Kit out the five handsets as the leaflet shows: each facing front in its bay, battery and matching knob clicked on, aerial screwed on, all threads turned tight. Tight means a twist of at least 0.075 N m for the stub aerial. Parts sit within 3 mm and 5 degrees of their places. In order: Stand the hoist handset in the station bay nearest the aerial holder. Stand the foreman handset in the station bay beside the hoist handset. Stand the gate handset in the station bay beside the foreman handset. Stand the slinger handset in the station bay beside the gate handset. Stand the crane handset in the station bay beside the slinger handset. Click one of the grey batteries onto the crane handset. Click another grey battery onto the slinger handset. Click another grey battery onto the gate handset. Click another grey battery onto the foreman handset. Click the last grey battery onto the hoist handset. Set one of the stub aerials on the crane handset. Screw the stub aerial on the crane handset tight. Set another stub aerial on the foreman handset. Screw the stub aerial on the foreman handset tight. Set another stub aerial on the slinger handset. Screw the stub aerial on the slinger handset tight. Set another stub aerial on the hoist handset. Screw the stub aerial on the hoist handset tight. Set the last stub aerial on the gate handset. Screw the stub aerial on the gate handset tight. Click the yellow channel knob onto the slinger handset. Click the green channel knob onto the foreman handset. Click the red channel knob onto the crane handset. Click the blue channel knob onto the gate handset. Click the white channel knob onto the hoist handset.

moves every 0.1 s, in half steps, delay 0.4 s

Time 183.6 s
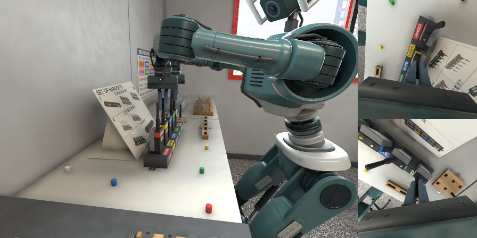C515 R496543501500600499442500581007e558495543 L485543433500600498400500510007e501488361

R500500500500618500500 L501500502500608500500
R500500500500618500500e503492501 L501498502500608500500
R500500500500616500500 L500498500502608499500
R500500500500618500500 L500500500502608499500e500502496
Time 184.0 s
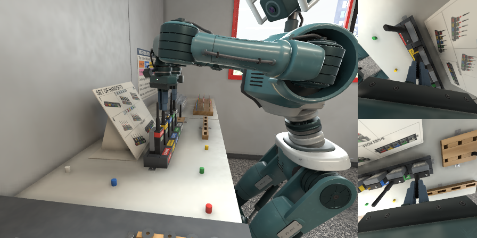C515 R496543501500600500527500596007e558495543 L485543433500600499440501580007e501490361

R500500500500618500500 L500500500501608502500
R500500500500618500500 L500498500501610502500
R500500500500618500500 L500498500500610500500
R500500500500600500510 L500500500500592500510e500502500
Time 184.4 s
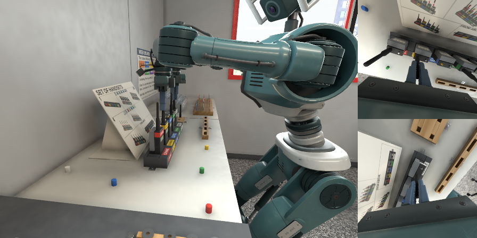C515 R496543501499600500592501539007e558494543 L485543433500600499518501598007e501492361

R500500500500518500506 L500500500500512500506
R500500500500430500500e500498500 L500498500500428500500
R500500500500390500500 L500500500500390500500
R500500500500382500500 L500500500500382500500e501496497
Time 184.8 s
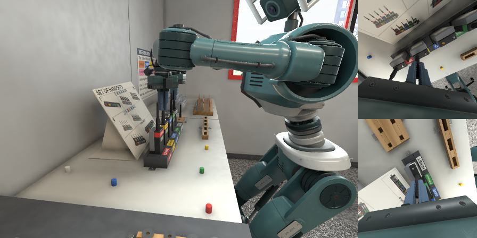C515 R496543501500600500588500453007e558494543 L485543433499600499584501554008e501493361

R500500500499382498500 L500502500500382500500
R500500500500382500500e500498500 L500500500500382500500e502490499
R500500500500382500500 L500500500502382499500
R500500500500382500500 L500500500500384500500
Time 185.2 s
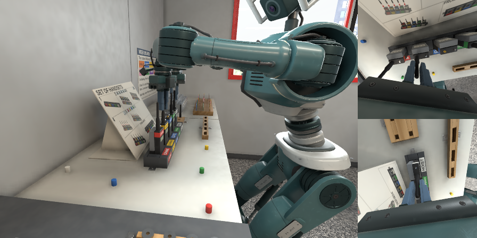C515 R496543501500600500600500501013e558494543 L485543434499600499547501588013e501492361

R500500500500384500500 L500500500499384498500e501490502
R500500500498384501500 L500500500499382498500
R500500500498382501500 L500500500500382500500
R500500500500382500500 L500502500500382500500e502490499
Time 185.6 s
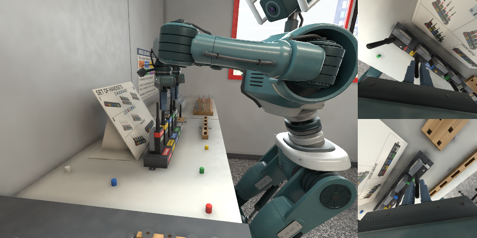C515 R496543501500600500561500579013e558494543 L485543433499600499460500592013e501491361

R500500500500382500500 L500500500500382500500
R500500500500382500500e500498500 L500498500500382500500
R500500500500382500500 L500500500500382500500
R500500500500382500500 L500500500500382500500e503488501
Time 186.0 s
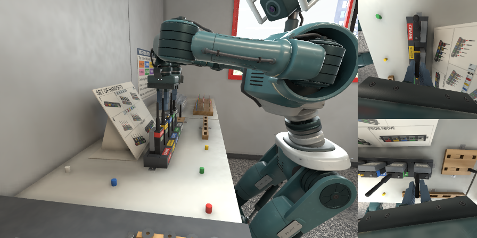C515 R496543501500600499477501597013e558495543 L485543434499600499403500526013e501490361

R500500500500384500500e500502500 L503502501499384498500
R500498500500384500500 L501500502502384499500
R500500500500382500500 L500500500500382500500
R500502500499382498500 L499500498500382500500e504484503
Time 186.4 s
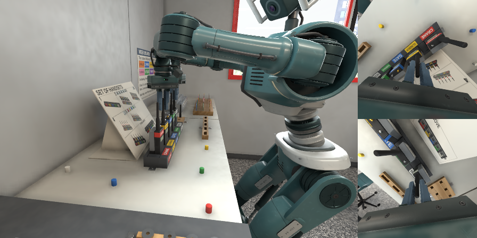C515 R496543501500600500409500542013e558495543 L485543433499600499420498440013e501487361

R500500500499382498500e500500500 L500500500500382500500
R502500499500382500500 L500500500500382500500
R500500500500382500500 L500500500500384500500
R500500500500382500500 L500500500500392500500e504484500
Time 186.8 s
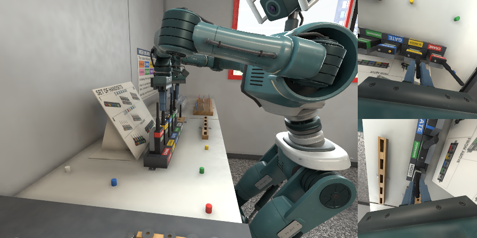C515 R496543501500600500410499456013e558496543 L485543434499600499496499400013e502485361

R500500500500384500500 L500500500500432500500
R500500500500392500500e500498500 L502500499500476500500
R500500500500432500500
R500500500500476500500 L500500500
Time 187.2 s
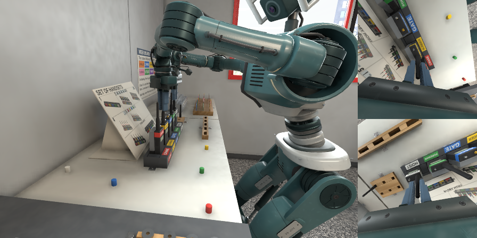C515 R496543501500600500479500402013e558497543 L485543434499600499575500434013e503482362

hold
hold
R500500500500550500486 L500500500500550500486
R500500500500600500500 L500500500500600500500
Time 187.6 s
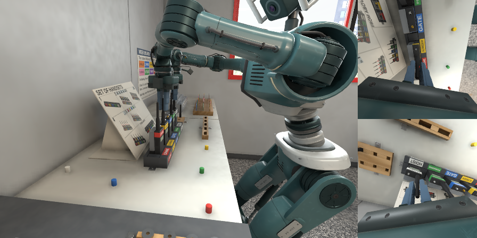C515 R496543501500600500541500409013e558497543 L485543433499600499587500451013e503480362

R500500500500616500500e503494501 L500500500500616500500
R498500501500618500500 L498500501500616500500
R498500501500618500500 L498500501502618499500e498512496
R500500500502618499500 L498500501502618499500
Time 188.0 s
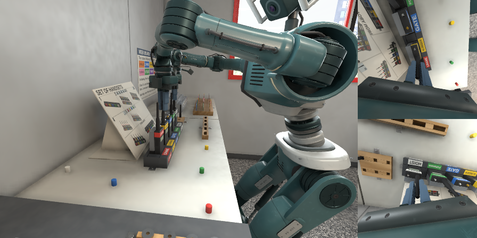C515 R496543501500600500517500401008e558497543 L485543433499600499571500430008e503481362

R500500500503618501500 L498500501501618502500
R500500500501616502500e503492501 L498500501501618502500e498508501
R501500502500618500500 L498500501503618501500
R501500502502618499500 L499500503503616501500
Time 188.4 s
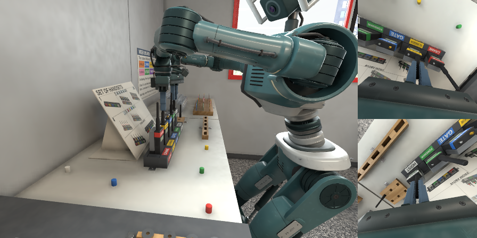C515 R496543501500600499433499425007e558496543 L485543433500600499489499401007e502484361

R498500501502618499500 L499500503503616501500e499506498
R500500500502618499500 L501500502503618501500
R500500500500618500500 L501500502503618501500
R500500500500616500500e503494501 L501500502503618501500
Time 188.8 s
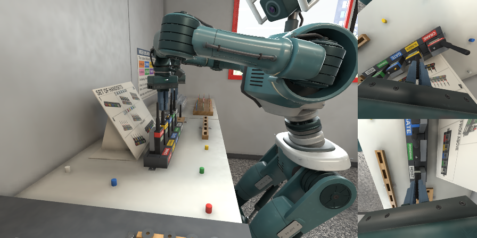C515 R496544501500600499400500506007e558496543 L485543433500600499416499446007e501487361

R500500500502616499500 L501500502503618501500
R500500500502618499500 L501500502502618499500e499506498
R500500500500618500500 L500500500502618499500
R502500499500618500500 L500500500502618499500
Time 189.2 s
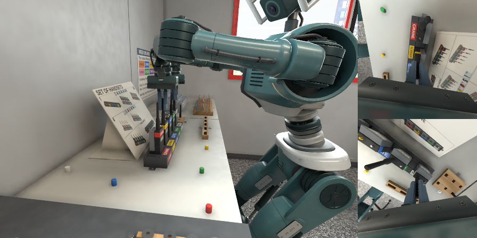C515 R496544501500600499442501582007e558496543 L485543433500600498405500532007e501489361

R502500499500618500500 L500498500501618502500e500504496
R500500500500618500500 L500498500501616502500
R500500500500618500500e503492501 L501498502500616500500
R500500500500616500500 L501500502500618500500
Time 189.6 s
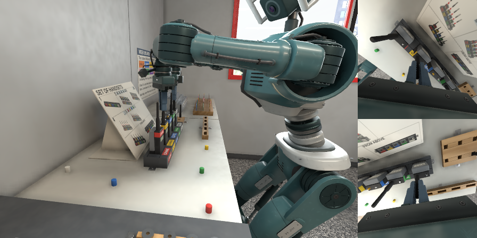C515 R496544501500600500527501596007e558495543 L485543433500600499466501594007e501491361

R500500500500616500500 L500500500500618500500e500500500
R500500500500618500500 L500498500502602499510
R500500500500618500500 L499498498502518499506
R500500500500602500510 L499500498500430500500
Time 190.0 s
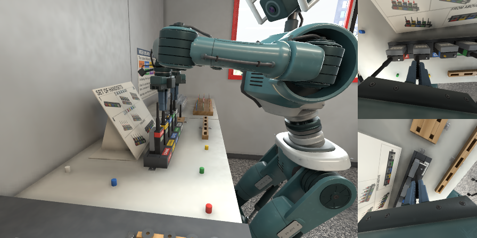C515 R496544501499600500592501538007e558494543 L485543434499600498552502585007e501493361

R500500500500518500506 L500502500500390500500e500494504
R500500500500430500500 L501500502500382500500
R500500500499390498500e500498500 L500500500500382500500
R500500500499382498500 L500500500499382498500
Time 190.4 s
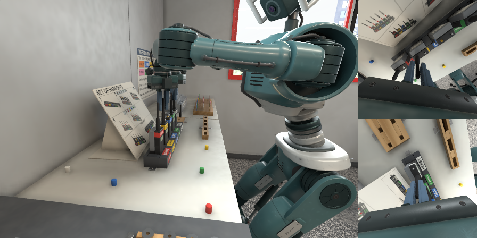C515 R496544501500600500589500454007e558494543 L485543433499600499580501560013e501493361

R500500500500382500500 L500500500499382498500e501492502
R500500500498382501500 L501500502500382500500
R500500500498382501500 L500500500500382500500e502488499
R500500500500382500500 L500500500500384500500
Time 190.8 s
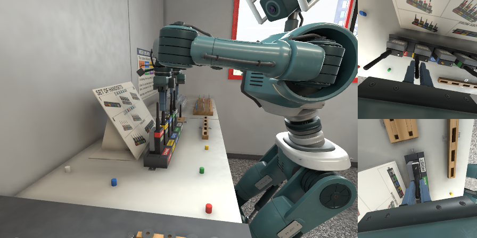C515 R496544501500600500600500501013e558494543 L485543433499600499504501600013e501492361

R500500500500382500500e500498500 L500500500500384500500
R500500500500384500500 L502500499500382500500
R500500500500384500500 L500500500499382498500e502490499
R500500500498382501500 L500500500499384498500
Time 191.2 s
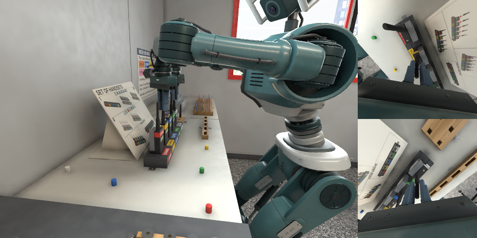C515 R496544501500600499561501579013e558495543 L485543434499600499424500565013e501490361

R500500500498382501500 L500500500500382500500
R500500500500382500500 L500500500500382500500e503484501
R500500500500382500500 L499500498500382500500
R500500500500384500500e500498500 L500500500500382500500
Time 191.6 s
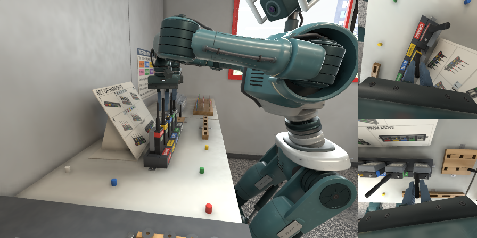C515 R496544501500600500477500597013e558495543 L485543434500600499402499482013e501489361

R500500500500384500500 L500500500500384500500
R500500500500382500500 L500500500500384500500
R500500500500382500500 L500502500500382500500e504486503
R500500500500382500500e503498501 L500500500500382500500
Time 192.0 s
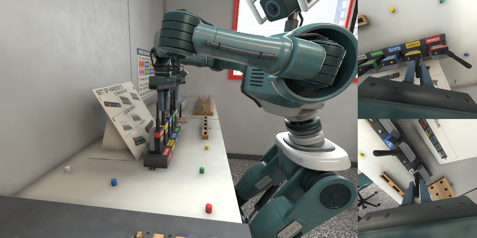C515 R496544501500600500409500542013e558496543 L485543433499600499454499411013e502486361

R500500500499382498500 L503498501500382500500
R500498500499382498500 L500500500500390500500
R500500500500384500500 L500500500500434500500
R500500500500384500500 L500500500500478500500
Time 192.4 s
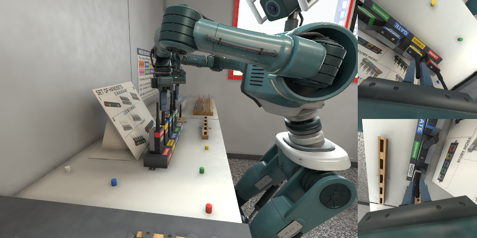C515 R496544501499600500410499456013e558496543 L485543433499600499540499408013e502483362

R500500500500382500500e500498500
R500502500500390500500
R500502500500432500500
R500500500
